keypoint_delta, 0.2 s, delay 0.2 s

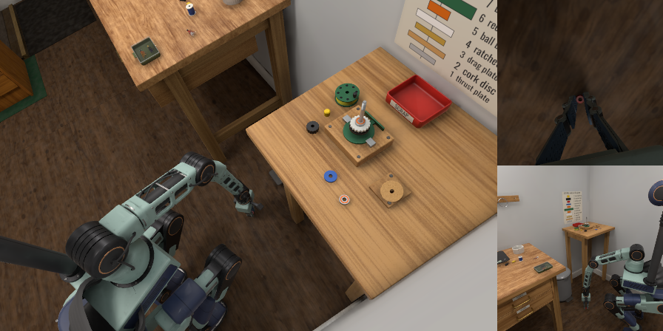R -275 1458 503, 0 100 -1, -23 -1 -97, 17. Base. Camera 1479, -17 87 46, 98 19 0

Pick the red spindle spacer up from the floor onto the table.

R500495500500500496502500505 B500500500
